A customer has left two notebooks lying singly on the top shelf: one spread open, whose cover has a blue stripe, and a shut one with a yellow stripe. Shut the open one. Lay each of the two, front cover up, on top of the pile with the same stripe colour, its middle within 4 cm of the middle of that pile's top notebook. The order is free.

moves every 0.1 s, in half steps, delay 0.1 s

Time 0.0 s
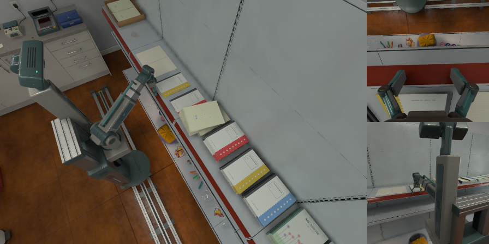C562 R439781472500600500448500586096e424733454

hold
B500497502
B500489509
B500477518
B499466527
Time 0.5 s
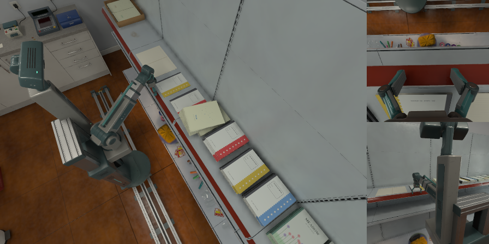C562 R438781471500600500446500584096e424733452

B498456535
B497447542
B496441547
B493436550
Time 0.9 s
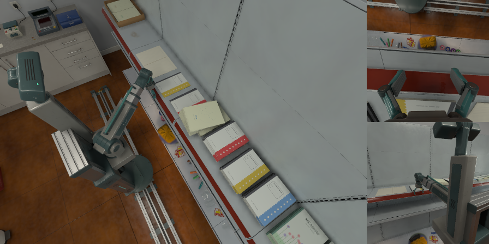C562 R435781460500600500435500576096e424733441

B489434552
B487434553
B486436552
B484441549
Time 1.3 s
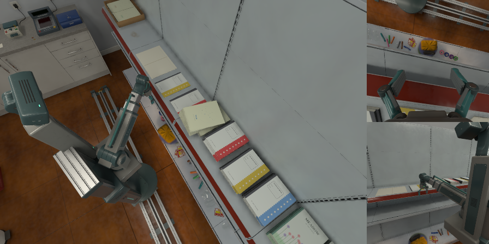C562 R431781447500600500425500566096e422733425

B483447545
B484455539
B486464531
B489474523
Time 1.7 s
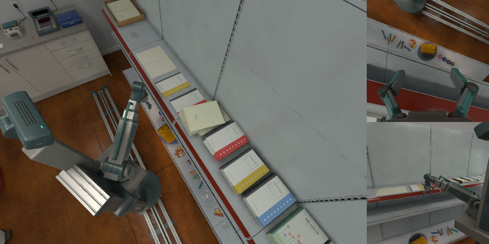C562 R426781434500600500418500557096e420733411

B492484514
B497494506
hold
hold
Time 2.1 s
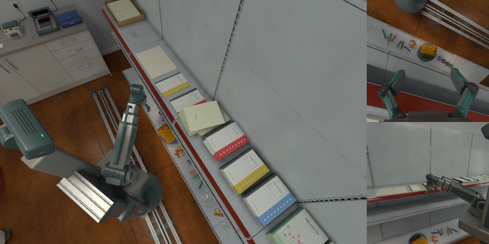C562 R424781431500600500416500555096e420733408

hold
hold
hold
hold
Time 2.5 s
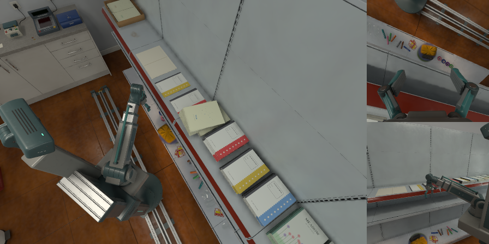C562 R424781431500600500417500555096e420733408

hold
hold
hold
R506492510503494495496
R512484524509488490484
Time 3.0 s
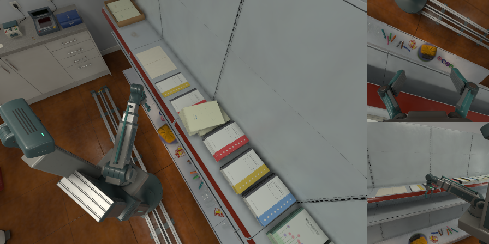C562 R424781431500600500416500555096e420733408

R526470544515476481500
R539458564520468472468
R556442585523456459500
R573430602526448449468
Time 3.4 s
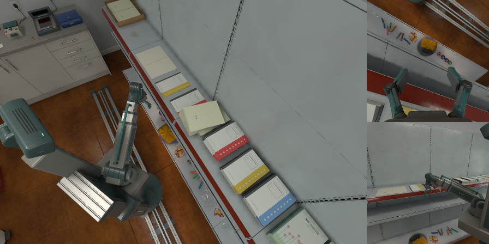C562 R430775440513599511409507541066e418728411

R585422609522442440500
R595420612515440434478
R603422612508442430500
R610426609501444426473
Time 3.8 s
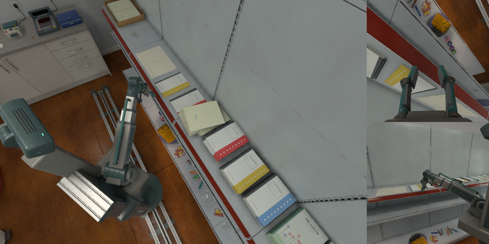C562 R444762457538588529408536513032e419723419

R615434606492446426500
R616440601487450424483
R607452590483456431500
R594462576481464439490
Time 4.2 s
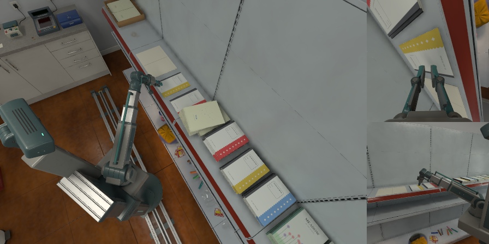C562 R460753472558572537426566489005e424722429

R574474558483474452500
R553482543487482463500
R531490525
R515496512497494489500
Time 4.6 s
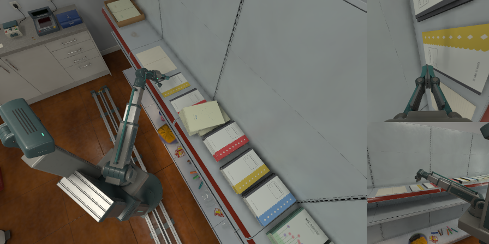C562 R472749481570559541448581472000e428724436

hold
R502500501
R500500500
hold
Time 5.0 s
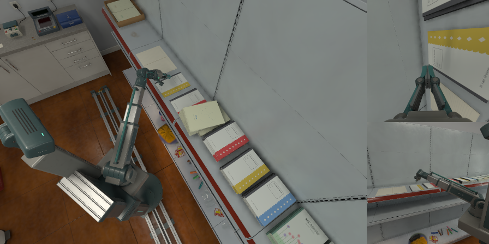C562 R473749482571557542451582471000e428725436

R501510502
R505526505
R512552509
R517580515
R521594516
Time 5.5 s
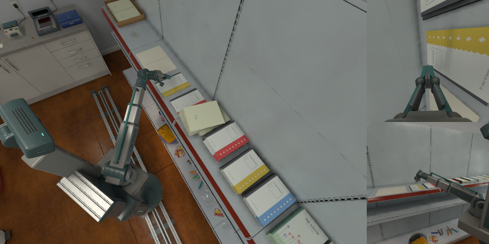C562 R474754483571557542451582471000e429730437

R519594515
R515578512
R510558509
R505542505
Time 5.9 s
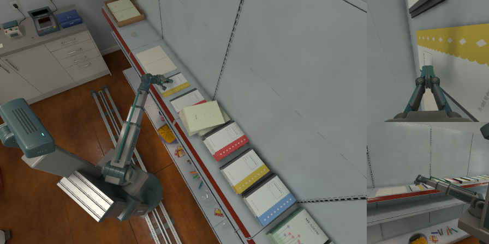C562 R477768486571557542451582471000e431742439

R501534502
R491526494
R473516485
R453506473
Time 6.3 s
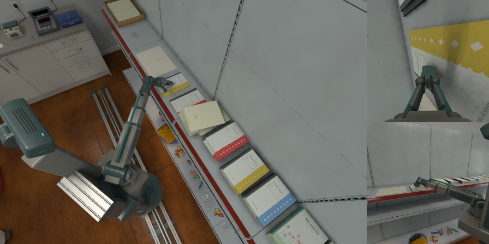C562 R477773485571557542451582471000e431746438

R437506463
R434506460
R438504461
R452504471
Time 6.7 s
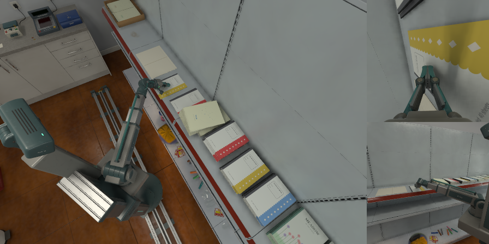C562 R468773480571557542451582471000e422746432

R470504482
hold
hold
hold
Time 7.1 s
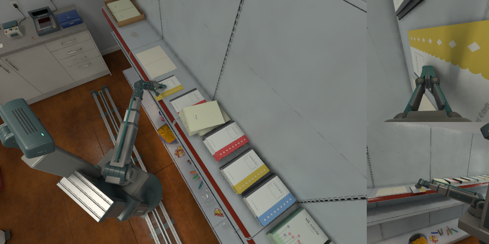C562 R463773477571557542451582471000e419746430

hold
R498488499
R493472496500500500510
R468460481507500489509
R436458461514500477520
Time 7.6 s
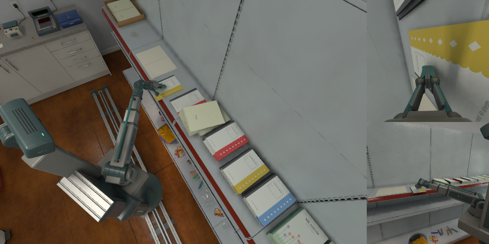C562 R463771477571557542451582471000e417744429

R400466441522500462500
R377476427527500451520
R371488423530500450500
R378502427530498450500
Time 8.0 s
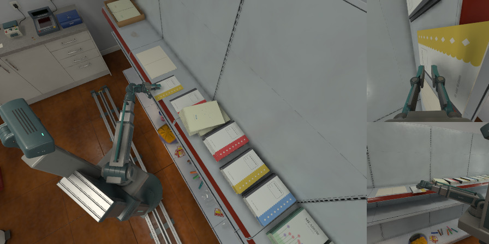C562 R444766466582532548472595483027e398752415

R402526441526498455500
R428550459522498462500
R464562480518500472500
R496562499511500482500
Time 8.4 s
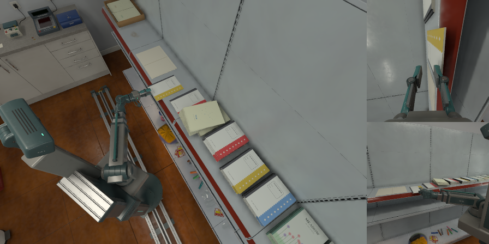C562 R432770459586509551492600495027e386769405

R523544514506500491500
R541526525503500497500
R546510529
R545504526
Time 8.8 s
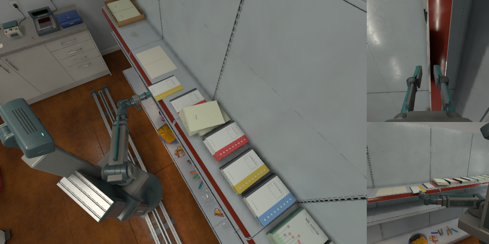C562 R435777461586502551498600499027e389776408

R530502518
hold
R505500503
hold
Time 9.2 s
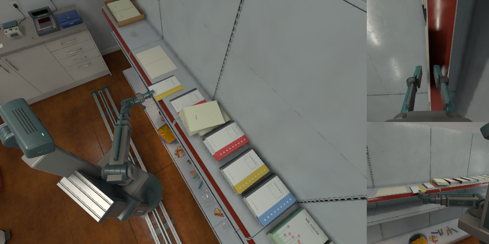C562 R440777464586502551498600499027e392776410

hold
R500500500500500500473
hold
hold
hold
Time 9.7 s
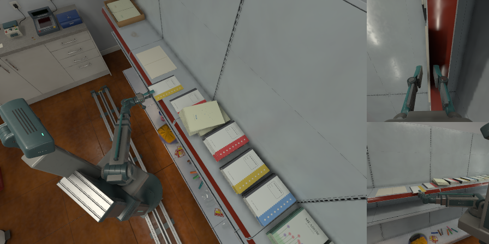C562 R440777464586502551498600499016e392776410

hold
hold
hold
hold
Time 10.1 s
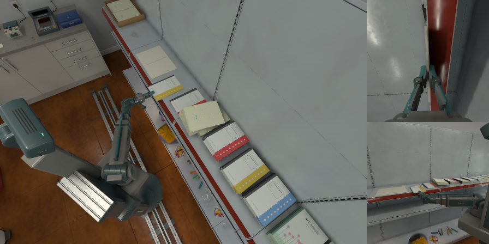C562 R440777464586502551498600499004e392776410

R502490499
R504472499499498502500
R513446497498496501500
R522418493497496503500
R542398482496496507500
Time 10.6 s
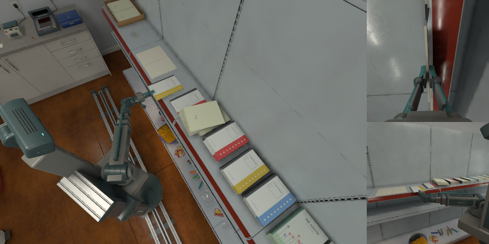C562 R441772464585504552497600498004e394769409

R564382467493496511500
R585376452490498514500
R599372445490500516500
R604370440489500518500
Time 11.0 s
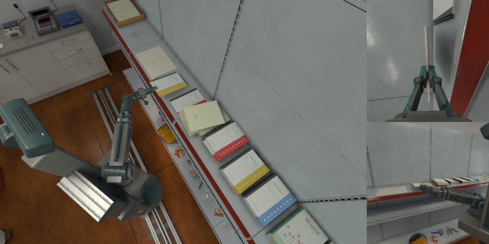C562 R451754458584513553489599493004e404749403

R604370440489500518500
R605370436489500518500
R608374433489502518500
R609382423490502516500
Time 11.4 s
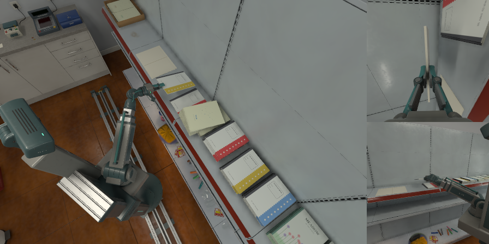C562 R468733449581526552478596486004e419726396

R612396411490502514500
R612412395491500512500
R612430380494500509500
R607450369
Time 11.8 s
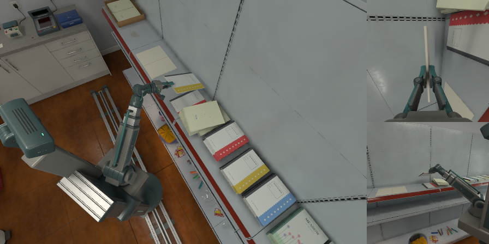C562 R486717434578537550469593480004e436709385

R603470359498502501500
R600486353
R597494350
R598498348
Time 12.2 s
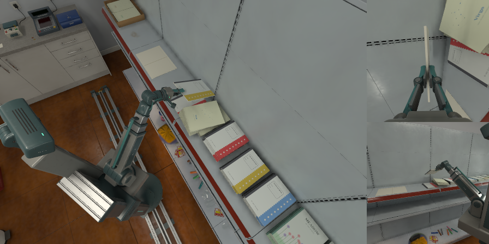C562 R505712409577539550467592479004e449706366

R596498347
R596498347
R596500347
R596498347
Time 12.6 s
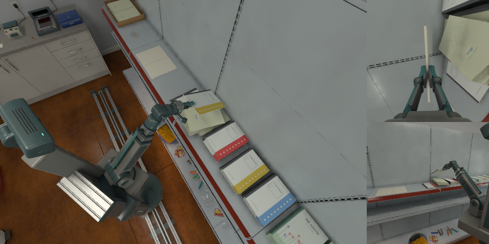C562 R520712384577539550467592479004e461706346

R596498347
R598500348
R598502348
R596508347502502499500
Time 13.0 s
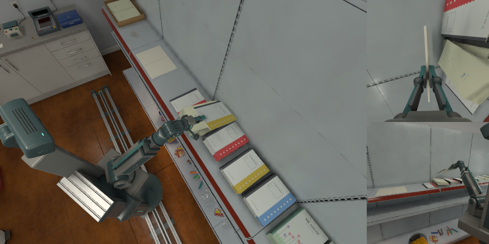C562 R534712363577539550467592479004e474706327

R592518346503502497500
R586532345506502493500
R581546347509504490500
R576560350514504487500
